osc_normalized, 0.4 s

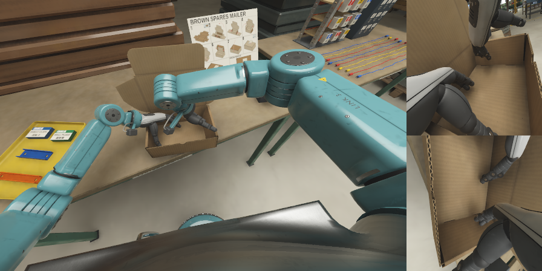R 470 -87 900, -24 -74 -62, 79 22 -58, 96, tips 15 -12 123, 22 106 124, 3 108 125. L 500 70 837, -24 -32 -91, -69 72 -7, 96, tips 17 14 122, 21 -106 124, 4 -107 125. Base. Head -10 56. Camera 151 -13 1311, 55 -10 -83, -18 -98 0

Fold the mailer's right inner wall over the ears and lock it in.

[0.013, -0.040, -0.051, -0.280, 0.033, 0.146, -1.00, 0.000, 0.000, 0.000, 0.000, 0.000, 0.000, 0.006, -0.004, 0.003, 0.000, 0.000, 0.000, 0.000, 0.000, 0.000, -0.87, 0.000, 0.000, 0.000, 0.000, 0.000, 0.000, 0.000, 0.000, 0.000, 0.000, 0.000, 0.000, 0.000, 0.000]
